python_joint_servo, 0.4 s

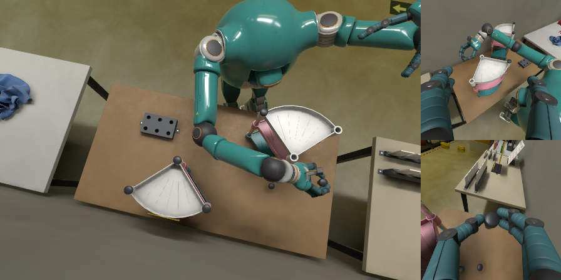R joints 93 38 -30 78 -91 70 -123, 625 36 382, 29 80 -53, 95 -20 22, 22, tips 0 -20 146, 12 19 146, -12 21 147. L joints 115 78 -10 100 -57 102 -71, 325 186 638, 41 -70 -58, -86 -51 0, 126, tips 0 75 145, 12 -74 147, -12 -74 147. Torso joints 442. Base. Camera 586 -337 1208, -21 4 -98, 20 98 -1
right.servo_j([1.624, 0.666, -0.528, 1.355, -1.585, 1.218, -2.145])
right.gripper.move(0.022)
right.move_thumb(0.000, -0.020, 0.146)
right.move_index(0.012, 0.019, 0.146)
right.move_middle(-0.012, 0.021, 0.147)
left.servo_j([2.013, 1.365, -0.169, 1.738, -0.998, 1.777, -1.232])
left.gripper.move(0.126)
left.move_thumb(0.000, 0.075, 0.145)
left.move_index(0.012, -0.074, 0.147)
left.move_middle(-0.012, -0.074, 0.147)
torso.move(0.442)
base.move(0.000, 0.000, 0.000)

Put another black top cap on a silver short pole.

right.servo_j([1.700, 0.637, -0.520, 1.519, -1.596, 1.265, -1.952])
right.gripper.move(0.019)
right.move_thumb(0.000, -0.018, 0.145)
right.move_index(0.012, 0.018, 0.146)
right.move_middle(-0.012, 0.017, 0.146)
left.servo_j([2.016, 1.365, -0.170, 1.737, -0.998, 1.778, -1.231])
